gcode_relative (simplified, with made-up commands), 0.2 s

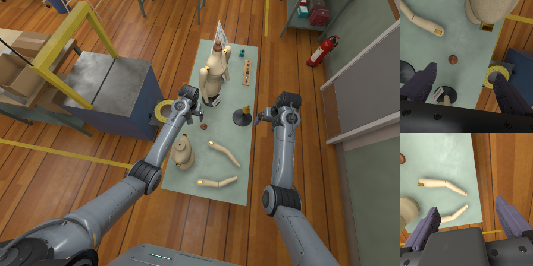R 596 -259 425, 0 0 -100, 0 -100 0, 94. L 582 126 389, 0 0 -100, 0 100 0, 94. Base. Camera 215 11 1137, 36 7 -93, 19 -98 0

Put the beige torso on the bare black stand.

T2 G91 G1 X-21.6 Y3.7 Z6.5 A0.0 B-0.3 C1.9 S85.0
